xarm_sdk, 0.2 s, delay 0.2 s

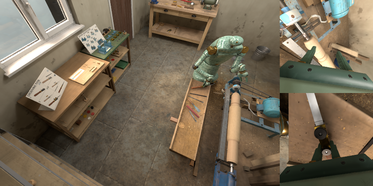R 405 -197 324, 2 -17 -99, 99 14 -1, 24. L 629 158 685, 57 35 -75, 73 22 65, 67. Base. Camera 1824 -1341 2059, -60 2 -80, 4 100 0
right.set_servo_cartesian([404.6, -197.0, 324.5, -179.6, 9.8, 98.3])
right.set_gripper_position(185)
left.set_servo_cartesian([629.0, 158.3, 685.3, 138.9, -7.4, 113.2])
left.set_gripper_position(518)
base.move(0.0, 0.0, 0.0)

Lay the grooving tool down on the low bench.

right.set_servo_cartesian([405.0, -196.3, 308.9, -179.5, 10.3, 98.3])
right.set_gripper_position(1)
left.set_servo_cartesian([628.8, 158.4, 685.4, 138.9, -7.4, 113.1])
base.move(-0.1, -0.1, 0.0)
